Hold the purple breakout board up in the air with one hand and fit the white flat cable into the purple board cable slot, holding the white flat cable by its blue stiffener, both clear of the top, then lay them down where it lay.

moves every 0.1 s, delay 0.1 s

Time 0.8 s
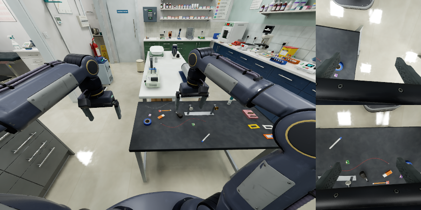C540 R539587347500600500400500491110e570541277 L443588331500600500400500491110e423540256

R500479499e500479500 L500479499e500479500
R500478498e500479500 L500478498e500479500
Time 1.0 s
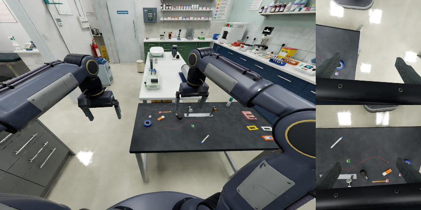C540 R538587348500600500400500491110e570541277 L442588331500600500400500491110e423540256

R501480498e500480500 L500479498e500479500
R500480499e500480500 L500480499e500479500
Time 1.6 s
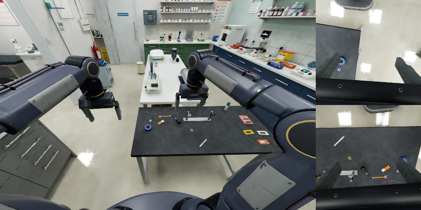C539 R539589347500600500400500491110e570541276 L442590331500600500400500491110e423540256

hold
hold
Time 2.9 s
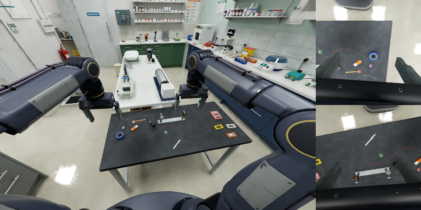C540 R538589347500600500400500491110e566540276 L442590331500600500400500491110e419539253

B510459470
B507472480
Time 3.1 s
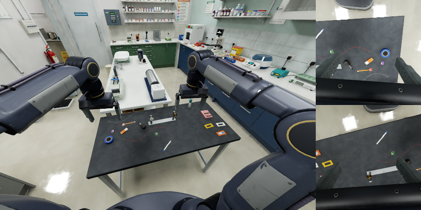C540 R538589347500600500400500491110e567540276 L442590331500600500400500491110e419539253

B504485489
hold
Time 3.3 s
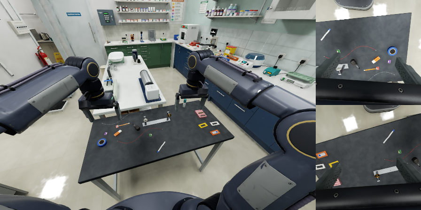C540 R538589347500600500400500491110e568540276 L442590331500600500400500491110e420539254

hold
hold
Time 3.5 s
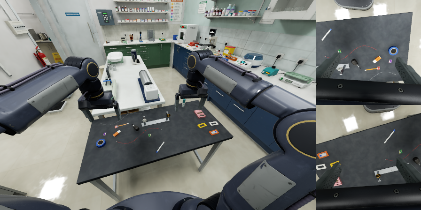C540 R538589347500600500400500491110e570540276 L442590331500600500400500491110e422539255

hold
hold
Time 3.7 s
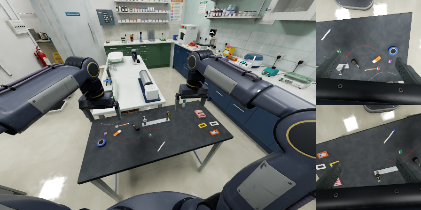C539 R539589347500600500400500491110e571540277 L442590331500600500400500491110e423539256

hold
hold
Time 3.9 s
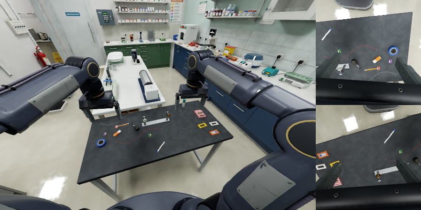C540 R538589347500600500400500491110e570540276 L442590331500600500400500491110e422539255

R499505500502503504460 L511509502500503500460
R498512502504505508460 L523520505500506500460
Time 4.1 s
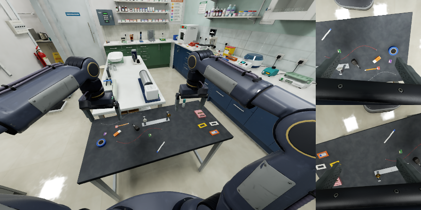C540 R539589347500600500400500491110e570540276 L442590331500600500400500491110e423539256

R497517504507508513460 L535530508500509500460
R496520504508510516500 L543536510500511500500
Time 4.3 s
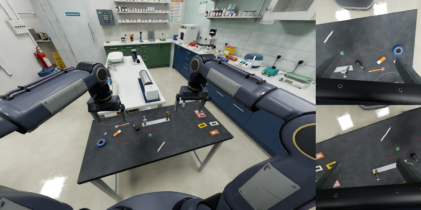C540 R538593348492600504400492496108e572540274 L449596333500600500400500497106e424539258

R496523505509511517460 L547540511500511500460
R495523506509511517460 L548541512501512500460
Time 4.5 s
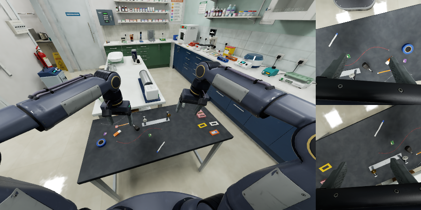C539 R537597350481597511402480503079e574540270 L459604335500600499400500505077e426539263

R495522505509511517460 L547541512501512499460
R495522505509511517460 L546540511501512499462
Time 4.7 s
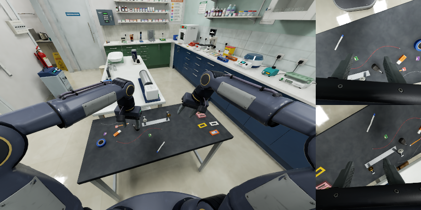C540 R536601351472594517405471508057e575539266 L466611337499600499401499512060e429540270

R495522505510511517473 L547541511500512500500
R496521506510511518500 L547541512500512500500
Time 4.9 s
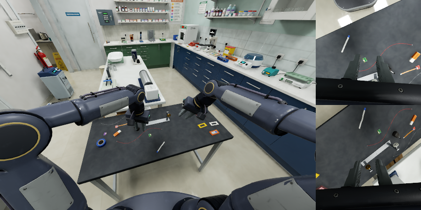C540 R534608353460587528412455514021e577539262 L479622341500600500403500523024e434542277

R497521506509511518500 L546542512501512499500
R497520505509511517500 L542544511501512499500
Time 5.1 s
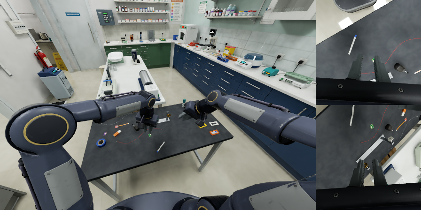C540 R534612354452579538420443517016e577539260 L489631343499600499405500531022e440545286

R496519504509510516500 L533547508501512499500
R497518504508510515500 L524548506501511499500
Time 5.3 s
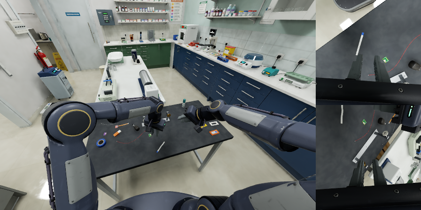C540 R533617355446570547429432519016e577539259 L498641346499600499408500540022e446549293

R497517504507510514500 L516549504500510500500
R498516505507509514500 L510549503500510500500
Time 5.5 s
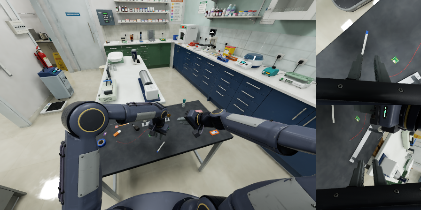C540 R532621356442561554439424520016e577539261 L502652347500600499412500547022e451553299

R498513504506507512500 L505541502501508499500
R499509503505506509500 L502531501501506499500
